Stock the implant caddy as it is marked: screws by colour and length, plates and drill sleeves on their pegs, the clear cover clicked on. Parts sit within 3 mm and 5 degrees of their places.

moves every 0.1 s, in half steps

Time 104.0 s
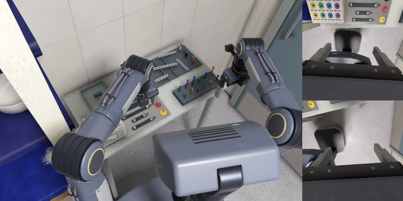C557 R585708401500600500589500546110e590637324 L497706376500600500589500546110e466639304

R498498498 L499498496
L494498491
L487498479
L471500458
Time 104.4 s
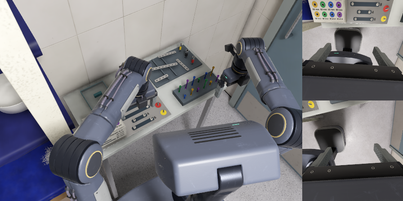C557 R585708401500600499589501546110e590637324 L495706373500600500589500546110e465638303

L457500437
L443498421
L438498414
L437498413
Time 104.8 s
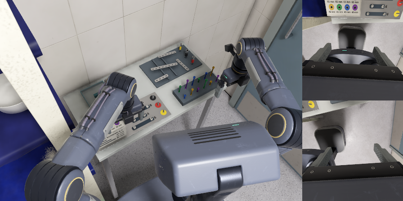C557 R585708401500600499589501546110e590637324 L484706358500600500589500546110e458636287

L437500411
R501498496 L439498412
L437498411
L437498411
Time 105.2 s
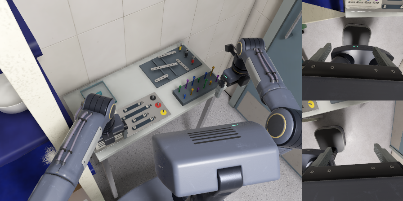C557 R585708401500600499589501546110e590637324 L470706339500600500589500546110e451638267

L437500411
L439500414
L437500411
L437498413
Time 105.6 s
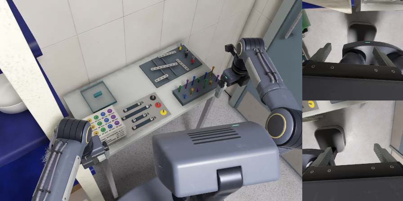C557 R585708401500600499589501546110e590637324 L457707321500600500589500546110e448644246

L438498414
L439500414e501550415
L438500414e504554421
L441498420e509550430
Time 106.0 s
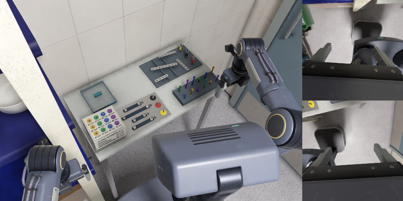C557 R585708401500600499589500546110e590637324 L444707303500600500589499546110e448654228

L445498425e513546439
L459498444
L472498462
L483498481
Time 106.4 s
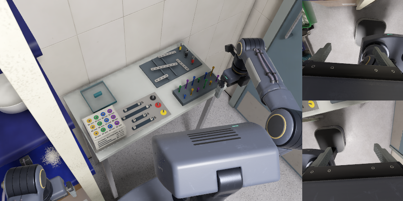C557 R585708400500600500589500546110e590637324 L437707293500600500589500546110e451662218

hold
hold
hold
hold
B501499500
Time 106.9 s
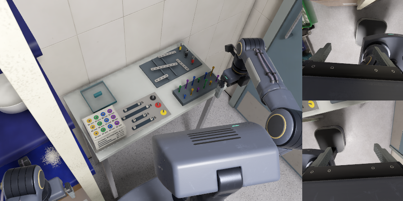C557 R585708401500600500589500546110e590637324 L436707292500600500589500546110e451663217

B505491503
B513478508
B521465512
B527457515
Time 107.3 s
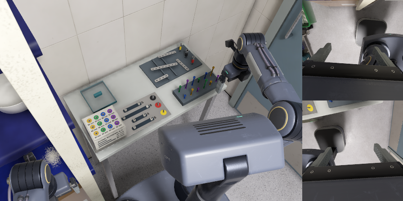C557 R588707409500600500588500548110e594637333 L441707298500600500588500548110e457663224

B529454516
B526457515
B521466512
B514477508
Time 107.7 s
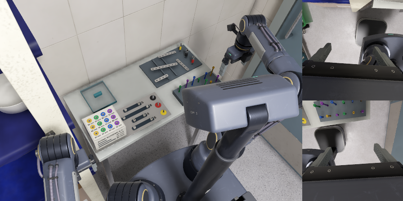C557 R593708431500600499586501551110e603637354 L451706313500600500586500552110e470663239

hold
hold
hold
hold
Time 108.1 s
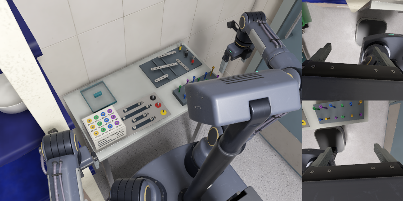C557 R593707432500600500585500552110e604637356 L452707314500600500585500552110e472663241

hold
hold
hold
hold
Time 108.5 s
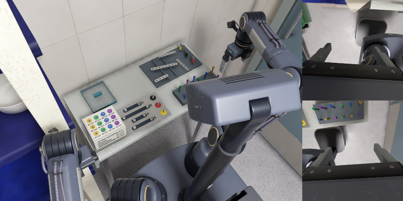C557 R594708433500600500585500552110e604637356 L452707315500600500585500552110e472663241

R490500499500500500460
R477504500500500500460
R456520503500500500460
R437538505500498500500
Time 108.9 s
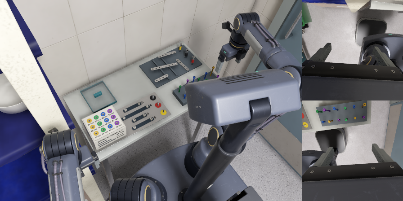C557 R587711433500600499586500552093e604637358 L452707315500600500585500552110e472663241

R416554506500498500460
R403564506500498500460
R401568508500498500460
R399570507501498502460
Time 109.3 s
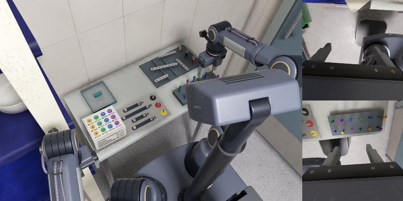C557 R567724435501600499585500553066e603638369 L452707315500600500585500552110e472663241

R399568507501498502460
R404566505500500500461
R420560505500500500500
R435552504
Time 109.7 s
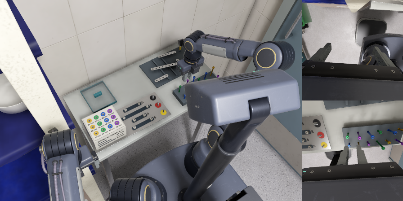C557 R549738436501600499584500554020e598642386 L452707315500600500585500552110e472663241

R462538503
R484526500
R496514499
hold
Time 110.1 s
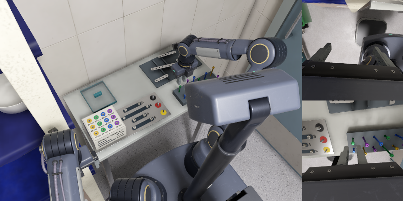C557 R545743436500600500584500554020e594644392 L452707315500600500585500552110e472663241

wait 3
R502498499
hold
R502498499
hold
hold
R502516499
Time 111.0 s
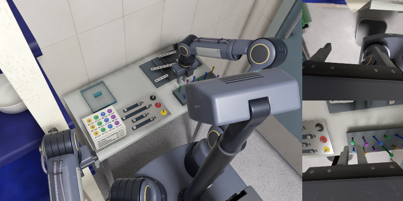C557 R545743436500600500584500554020e595644391 L452707315500600500585500552110e472663241

R502532499
R502542499
R502538500
R500528498
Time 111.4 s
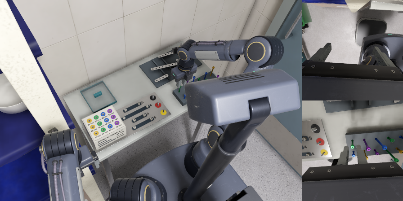C557 R545750436500600499584500554020e593646395 L452707315500600500585500552110e472663241

R500514498
hold
hold
R500500500502500500480
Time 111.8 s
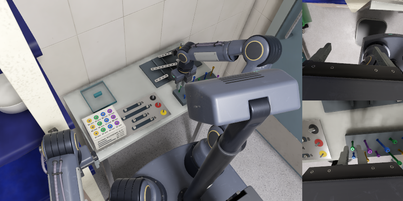C557 R545752436500600500584500554020e593646396 L452707315500600500585500552110e472663241

hold
hold
hold
hold
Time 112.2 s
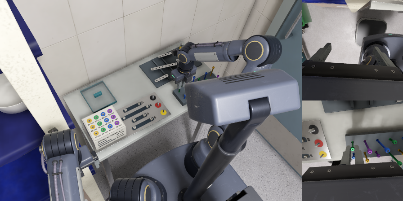C557 R545752436500600500584500554009e593646396 L452707315500600500585500552110e472663241

hold
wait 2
R502482499
R502466499
R499446498
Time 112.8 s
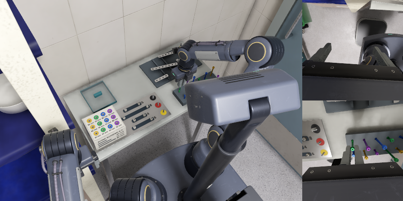C557 R545748436500600500584500554009e593645394 L452707315500600500585500552110e472663241

R493436494
R470446480
R443462463
R415476445
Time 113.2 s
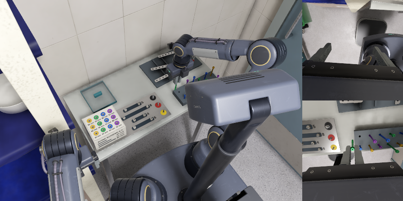C557 R537738431500600501584499554009e593643390 L452707315500600500585500552110e472663241

R397480435
R388482428
R388482428
R385482425e433512526
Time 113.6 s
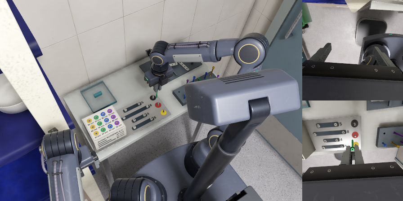C557 R513734416501600501584499554009e583643394 L452707315500600500585500552110e472663241

R386480428
R388480428500502502500
R387480426
R388482428
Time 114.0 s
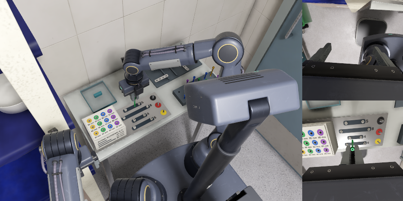C557 R492730403501600500585499553009e566646397 L452707315500600500585500552110e472663241

R386484428
R388486428
R394486430500500502500
R407490437
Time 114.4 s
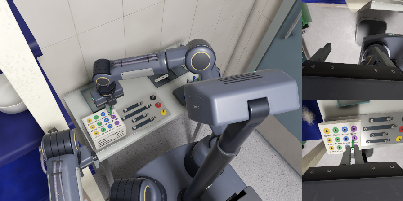C557 R466727387501600500585499553009e544652393 L452707315500600500585500552110e472663241

R426498450e429530480
R452508469
R477512486
R493508494
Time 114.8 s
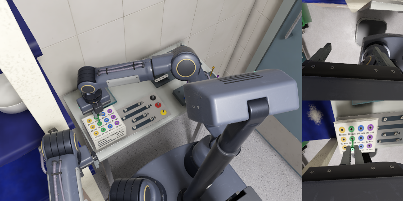C557 R456729381500600500585500553009e533656390 L452707315500600500585500552110e472663241

R500502498
hold
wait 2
R502502500
R501506502
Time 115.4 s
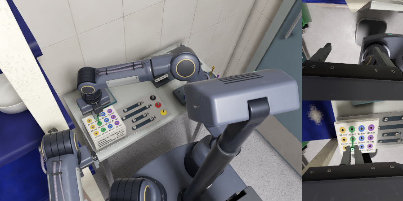C557 R456729381500600500585500553009e533657390 L452707315500600500585500552110e472663241

R503514503
R504520501
R502530499
R502540499
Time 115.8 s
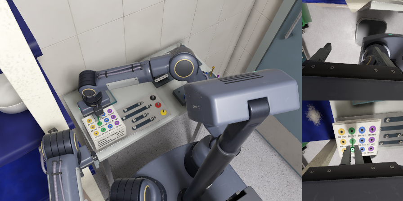C557 R456735381500600500585500553009e532658391 L452707315500600500585500552110e472663241

R502550499
R502550500
R502542500
R502528500
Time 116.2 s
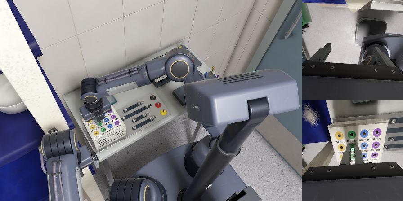C557 R456744382500600500585500553009e530660392 L452707315500600500585500552110e472663241

R504518499
R504510499
R502504499
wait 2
R502502500500500500511
hold
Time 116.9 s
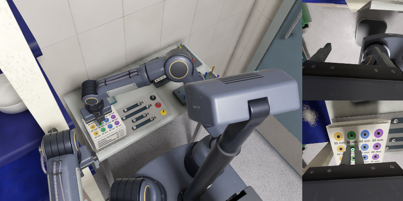C557 R456746381500600500585500553009e529661392 L452707315500600500585500552110e472663241

hold
hold
hold
hold
R504492499
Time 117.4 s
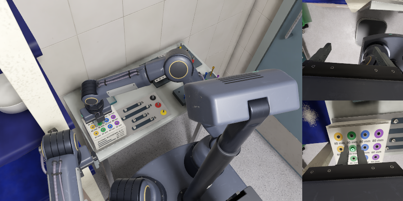C557 R456747381500600500585500553020e529661392 L452707315500600500585500552110e472663241

R506480500
R521470507
R546470522
R577478538e571468528
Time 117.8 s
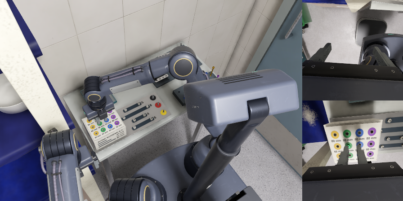C557 R460742384500600500585500553020e534658393 L452707315500600500585500552110e472663241

R603488549
R622494558
R624496556
R625498559
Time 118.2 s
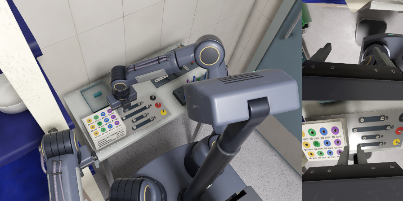C557 R483740395499600500585500553020e555650398 L452707315500600500585500552110e472663241

R624498558
R625498561
R625498559500498498500
R625498559
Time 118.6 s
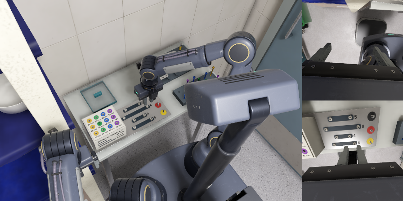C557 R509740407499600500585500553020e577644395 L452707315500600500585500552110e472663241

R624496558
R623496560
R619498559
R612500553
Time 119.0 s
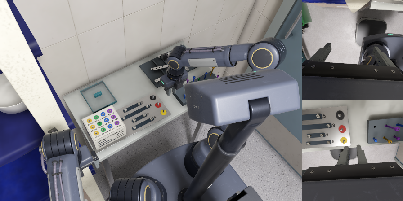C557 R535740420499600500585500553020e594641386 L452707315500600500585500552110e472663241

R596504545
R572508535
R542514521
R518514509
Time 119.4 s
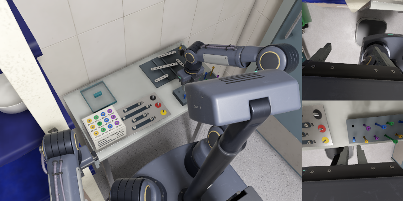C557 R550742427500600500585500553020e599641382 L452707315500600500585500552110e472663241

R506508501
hold
hold
hold
hold
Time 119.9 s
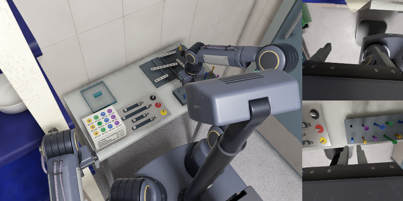C557 R551743427500600500585500553020e598641382 L452707315500600500585500552110e472663241

hold
R500500500
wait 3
R500516500
R500534500
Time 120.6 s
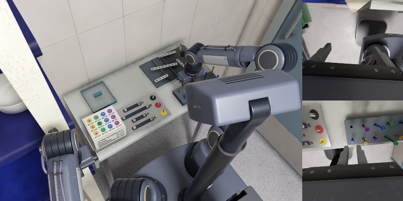C557 R551745427500600500585500553020e598641383 L452707315500600500585500552110e472663241

R500548498498498500500
R500548498
R502544500e496514532
R502534500
